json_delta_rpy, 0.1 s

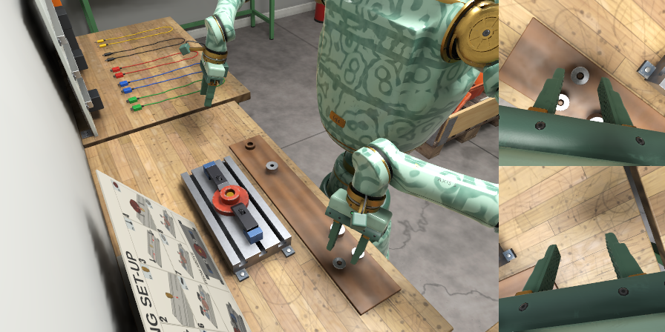R 392 -320 128, 30 -7 -95, -22 -98 0, 59. L 352 287 67, 29 13 -95, 40 -92 0, 44. Base. Camera 695 545 688, -33 -65 -69, -88 48 -3

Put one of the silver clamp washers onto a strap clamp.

{"left": {"position": {"x": 0.0, "y": 0.0, "z": -5.9}}}
